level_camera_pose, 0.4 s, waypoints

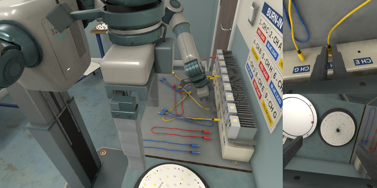R -14 246 215, 0 100 0, 21 0 98, 128. L 309 670 682, 44 89 -9, 22 0 98, 11. Base. Camera 720, -6 62 78, 100 9 0
R496562304500600500521500598128 L577668420544589491522500598011 B500500500

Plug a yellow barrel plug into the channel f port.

R497562304 L580667420547588490522500598000
